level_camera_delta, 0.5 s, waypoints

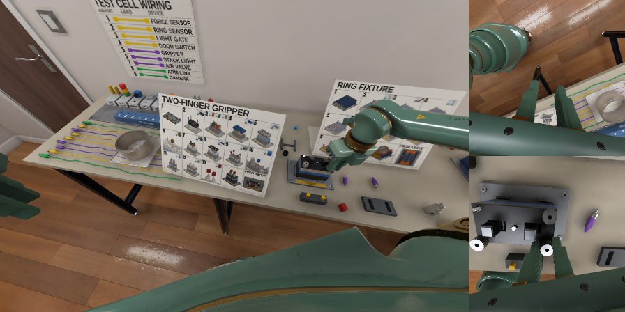R 343 453 296, 0 100 0, 99 0 11, 17. L -348 256 95, 0 100 0, -62 0 79, 25. Base. Camera 552, 0 80 61, 100 0 0

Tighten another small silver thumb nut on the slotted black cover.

R500500500500462500515 L500500500 B500500500
